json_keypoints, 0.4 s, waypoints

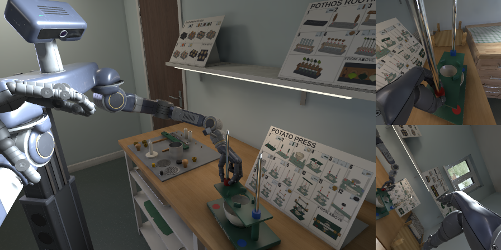R 320 -360 539, 67 23 -71, 36 73 58, 96, tips 15 -12 123, 21 106 124, 4 106 125, -13 107 122, -28 104 102. L 548 155 131, -18 -44 -88, -93 38 0, 18, tips 16 -32 123, 24 -64 125, 5 -65 124, -10 -40 63, -21 -40 56. Base. Camera 569 -629 675, -19 91 -37, 98 18 -6
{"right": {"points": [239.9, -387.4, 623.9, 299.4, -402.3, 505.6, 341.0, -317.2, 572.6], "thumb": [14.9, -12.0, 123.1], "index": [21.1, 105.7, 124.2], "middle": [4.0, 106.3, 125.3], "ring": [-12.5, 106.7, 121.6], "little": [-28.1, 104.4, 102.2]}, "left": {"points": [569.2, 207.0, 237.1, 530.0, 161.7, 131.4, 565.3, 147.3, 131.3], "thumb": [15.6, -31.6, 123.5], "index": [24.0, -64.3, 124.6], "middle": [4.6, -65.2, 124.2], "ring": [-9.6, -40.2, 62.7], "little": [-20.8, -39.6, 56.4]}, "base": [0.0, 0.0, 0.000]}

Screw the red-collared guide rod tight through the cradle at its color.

{"right": {"points": [240.7, -387.4, 623.8, 300.1, -402.2, 505.4, 341.6, -317.2, 572.5]}, "left": {"points": [591.1, 193.4, 236.4, 542.5, 162.0, 130.7, 558.2, 146.0, 130.6], "thumb": [19.3, -66.4, 106.1], "index": [21.3, -47.2, 118.3], "middle": [5.4, -47.5, 117.8], "ring": [-9.6, -40.1, 58.7], "little": [-21.2, -40.7, 53.3]}, "base": [0.1, 0.0, 0.000]}
